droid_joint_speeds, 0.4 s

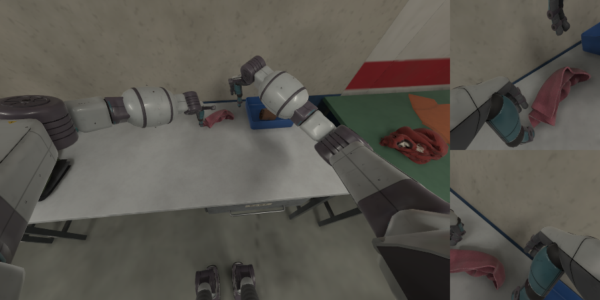R joints 70 28 -48 78 36 -67 26, 903 -148 950, 4 1 -100, 99 16 4, 90, tips 21 3 153, 30 113 154, 6 113 154. L joints 94 29 -103 83 39 -55 80, 844 70 850, 4 -1 -100, -100 -4 -4, 46, tips 21 -25 153, 30 -91 155, 6 -92 154. Torso joints 521. Base. Head -6 54. Camera 157 -7 1485, 58 -6 -81, -10 -100 0

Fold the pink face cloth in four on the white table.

[0.00, 0.00, 0.00, 0.00, 0.00, 0.00, 0.00, 0.25, 0.000, 0.000, 0.000, 0.000, 0.000, 0.000, 0.000, 0.000, 0.000, -0.07, -0.09, 0.02, -0.12, 0.00, -0.08, 0.12, 0.61, 0.000, 0.000, 0.000, 0.000, 0.000, 0.000, 0.000, 0.000, 0.000, 0.001, 0.000, 0.000, 0.000, 0.00, 0.00]
